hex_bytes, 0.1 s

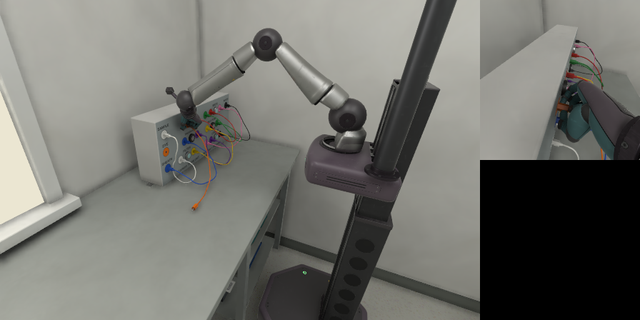R -246 392 1079, -46 85 26, 47 -1 88, 0, tips 10 40 103, 18 62 108, 6 45 63, -10 43 56, -22 42 51. Base. Camera 1455, 2 45 89, 100 -4 0

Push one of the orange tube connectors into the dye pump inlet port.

7E18218007F98197F8FFF800800800800800800800800800800800800800800800803800803
